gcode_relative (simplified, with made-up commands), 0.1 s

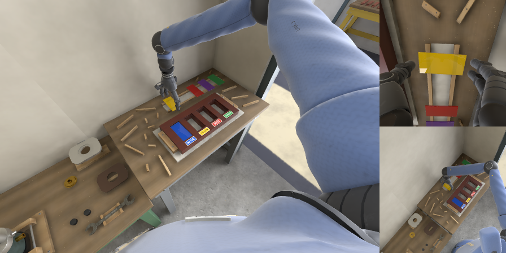R 857 -71 43, 0 0 -100, 92 40 0, 128, tips 0 -76 176, 15 74 178, -15 74 178. Base. Head -13 53. Camera 131 -21 744, 58 -13 -80, -23 -97 0

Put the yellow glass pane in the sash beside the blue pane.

G91 G1 X0.0 Y0.1 Z-3.4
